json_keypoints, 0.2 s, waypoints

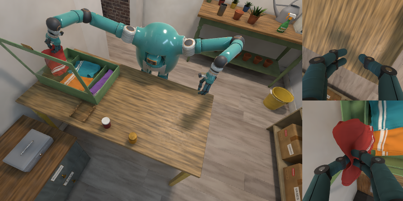R 367 -687 290, -7 -45 -89, 15 88 -46, 0, tips 0 -11 145, 12 4 147, -12 5 146. L 392 363 223, 21 -17 -96, -96 -22 -17, 25, tips 0 22 146, 12 -20 147, -12 -21 146. Base. Camera 1131 89 1021, -58 -4 -81, -20 98 9
{"right": {"points": [375.3, -632.6, 397.2, 365.4, -695.5, 295.0, 368.4, -678.0, 285.8], "thumb": [0.0, -11.4, 145.2], "index": [11.5, 3.9, 147.0], "middle": [-11.5, 4.5, 146.5]}, "left": {"points": [366.2, 383.1, 338.7, 370.0, 358.0, 219.2, 413.3, 367.7, 227.1], "thumb": [0.0, 21.8, 145.6], "index": [11.5, -20.0, 146.6], "middle": [-11.5, -20.8, 146.4]}, "base": [0.0, 0.0, 0.000]}

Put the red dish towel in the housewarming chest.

{"right": {"points": [373.3, -638.5, 390.0, 363.3, -701.5, 287.9, 366.4, -683.9, 278.8], "thumb": [0.0, 9.3, 133.8], "index": [11.5, -13.7, 138.1], "middle": [-11.5, -12.1, 137.9]}, "left": {"points": [366.1, 383.0, 338.7, 369.6, 357.9, 219.2, 413.5, 367.8, 227.1], "thumb": [0.0, 21.7, 145.9], "index": [11.5, -20.5, 146.4], "middle": [-11.5, -21.2, 147.2]}}
